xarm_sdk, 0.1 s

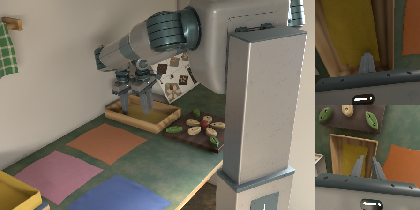R 538 116 105, 9 -15 -98, -49 85 -17, 30. L 730 167 21, 0 0 -100, -50 87 0, 0. Base. Camera -957 734 890, 83 -37 -43, -42 -91 -2
right.set_servo_cartesian([537.6, 116.2, 105.4, -169.9, 0.0, -149.9])
right.set_gripper_position(198)
left.set_servo_cartesian([730.1, 166.6, 20.6, -179.8, -0.1, -150.0])
left.set_gripper_position(0)
base.move(0.0, 0.0, 0.0)

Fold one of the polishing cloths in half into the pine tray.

right.set_servo_cartesian([537.7, 116.5, 105.3, -170.0, 0.0, -149.9])
left.set_servo_cartesian([727.9, 172.9, 19.9, -179.9, -0.2, -150.0])
left.set_gripper_position(2)
base.move(-0.1, -0.1, 0.0)
